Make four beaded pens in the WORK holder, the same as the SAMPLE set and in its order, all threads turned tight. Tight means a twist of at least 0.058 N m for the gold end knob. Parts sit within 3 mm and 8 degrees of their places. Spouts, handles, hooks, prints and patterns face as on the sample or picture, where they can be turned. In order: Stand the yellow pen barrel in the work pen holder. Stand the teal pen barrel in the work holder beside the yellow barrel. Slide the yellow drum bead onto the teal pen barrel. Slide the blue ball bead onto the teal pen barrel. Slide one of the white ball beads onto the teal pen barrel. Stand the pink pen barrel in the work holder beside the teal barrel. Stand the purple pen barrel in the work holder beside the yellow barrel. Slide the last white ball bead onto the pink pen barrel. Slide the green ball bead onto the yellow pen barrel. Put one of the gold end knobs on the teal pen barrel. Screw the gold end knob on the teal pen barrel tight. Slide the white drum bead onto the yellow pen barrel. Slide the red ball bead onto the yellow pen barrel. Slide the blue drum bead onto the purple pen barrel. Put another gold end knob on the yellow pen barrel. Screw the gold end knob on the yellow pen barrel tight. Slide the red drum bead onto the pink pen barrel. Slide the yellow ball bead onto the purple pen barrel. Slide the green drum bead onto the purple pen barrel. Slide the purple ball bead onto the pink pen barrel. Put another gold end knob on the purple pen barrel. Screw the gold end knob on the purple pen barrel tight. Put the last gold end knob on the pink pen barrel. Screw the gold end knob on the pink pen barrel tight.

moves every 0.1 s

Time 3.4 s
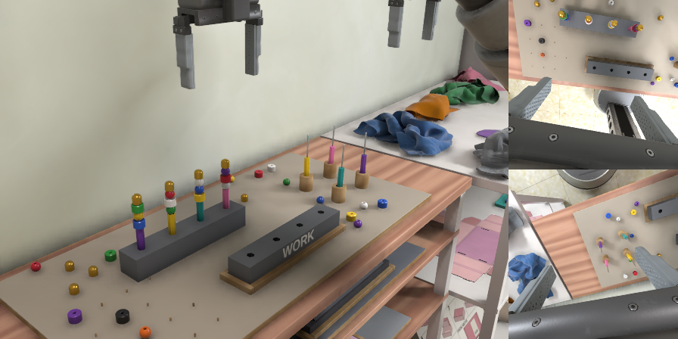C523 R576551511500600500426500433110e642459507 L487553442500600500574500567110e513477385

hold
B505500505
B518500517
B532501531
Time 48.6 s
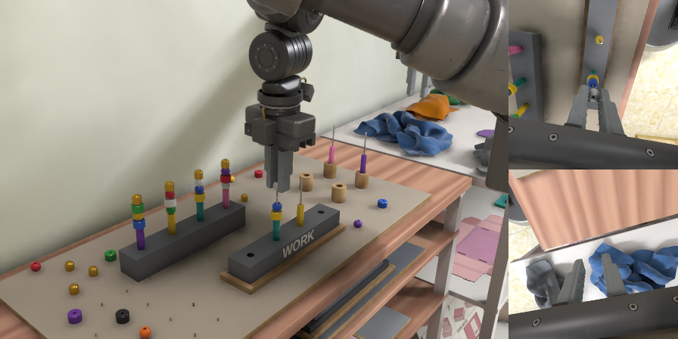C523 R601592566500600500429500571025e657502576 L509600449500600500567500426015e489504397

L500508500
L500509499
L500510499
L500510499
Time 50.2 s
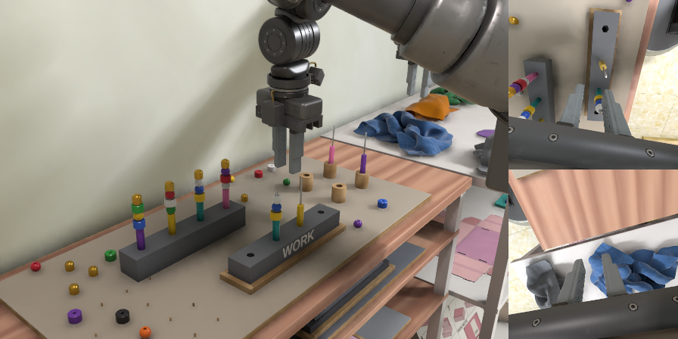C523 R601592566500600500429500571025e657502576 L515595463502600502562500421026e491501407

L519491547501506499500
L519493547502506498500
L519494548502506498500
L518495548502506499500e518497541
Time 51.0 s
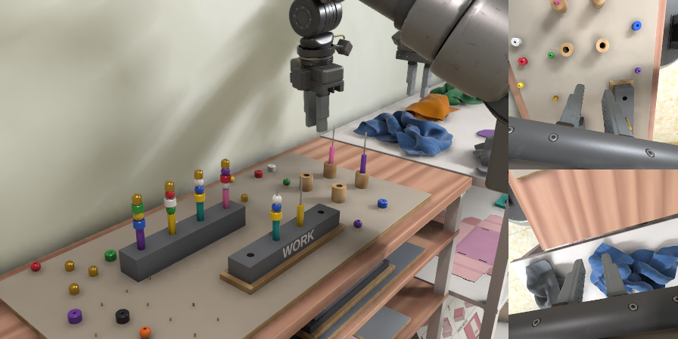C523 R601592566500600500429500571025e657502576 L532591504506600505546501411026e507500443

L519501548501506499500e527505539
L519502548502506499500e529505537
L519504548502506498500e531509537
L518507546502506498500
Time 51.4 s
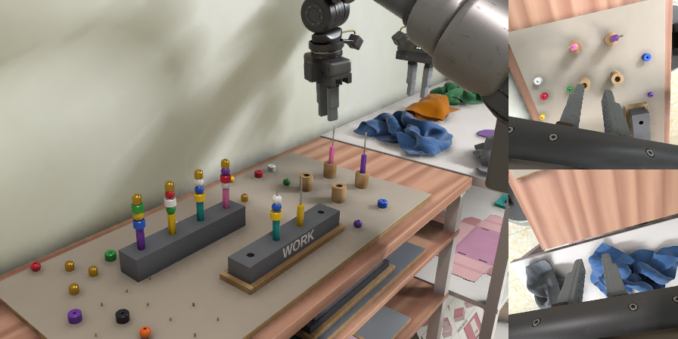C523 R601592566500600500429500571025e657502576 L541592524509599505538501408026e520503459

L516509541502505499500
L513512536501505499500
L509513525501504499500
L506512514
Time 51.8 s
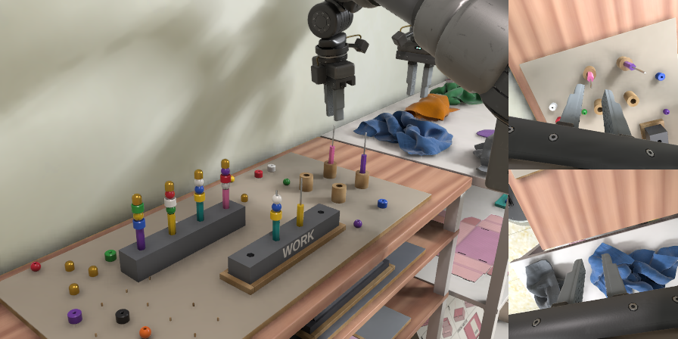C523 R601592566500600500429500571025e657502576 L547597537511599506532502405026e532510471

L502508505501501500500
hold
hold
hold
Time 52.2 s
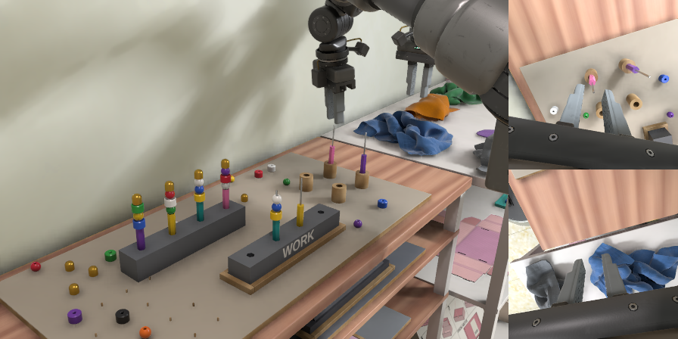C523 R601592566500600500429500571025e657502576 L547599538511599506531502405026e533512472

L500507499
L499515499
L499526499501501500500
L498533500
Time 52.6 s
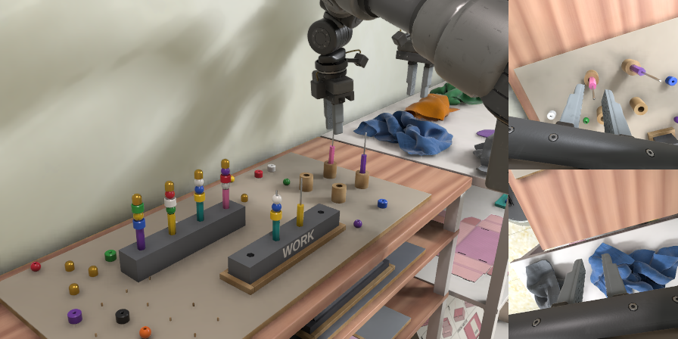C523 R601592566500600500429500571025e657502576 L547607538511599507531503405026e532516473

L499536500501501500500
L500532501
L500524501
L500515500
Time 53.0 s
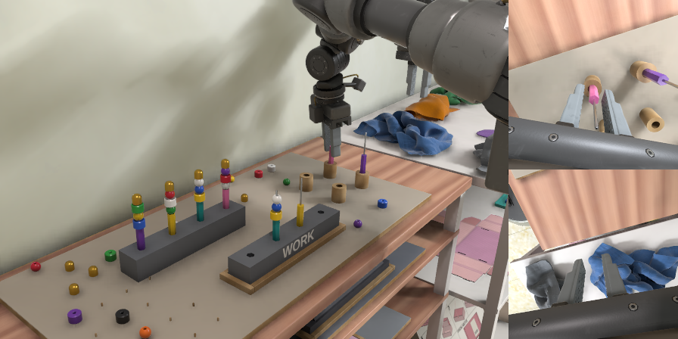C523 R601592566500600500429500571025e657502576 L546619538511599507530503405026e531525475

L500507499
hold
hold
L500499500500500500482
hold
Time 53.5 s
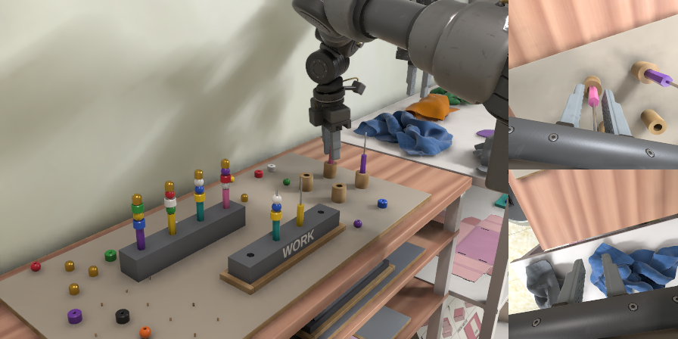C523 R601592566500600500429500571025e657502576 L546620538511599507530504405026e531527475

hold
hold
hold
L500500500
R499500498 L500498500500500500497
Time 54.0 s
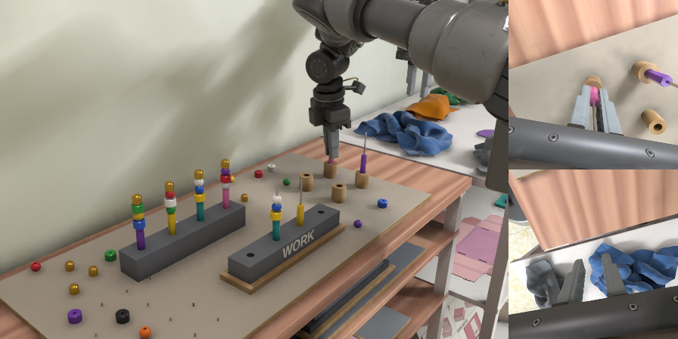C523 R601592566500600500429500571025e657502576 L546620538511599507530504405011e531527475

R494501492500498500500 L500490500500500500497
R487501485499495501500 L499479498500500500497e500483497
R480501477498491501500 L492473491500500500497e493475490
R474502470498489501500 L484472483500500500497
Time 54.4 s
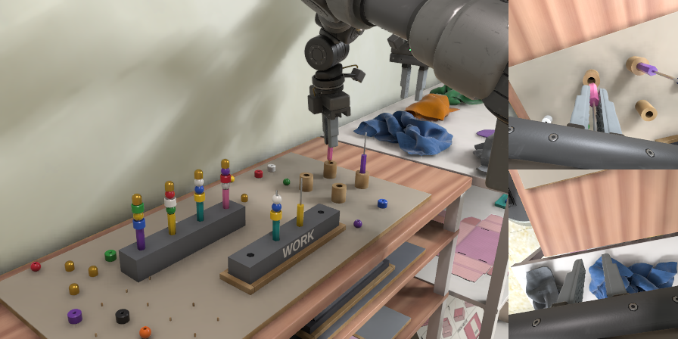C523 R594593559499600498423500564025e652501575 L545611536511599508530504405011e530520473

R469503465498487502500 L475478470
R467503462497487502500e463498489 L468486460
R467504461496486501500e462498487 L466491455499500499500
R467504462496486502500 L468493453
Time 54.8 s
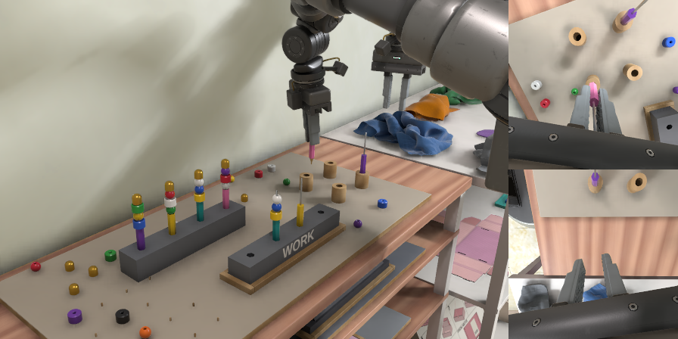C523 R579595543497600494412501547025e636501571 L531606520512599507530503405011e515512459

R468504463497486502500 L471494453
R469505464497487502500 L473494453
R471506465497488501500 L473494451499500500500e475489456
R474506470497489501500 L475495450e478489455
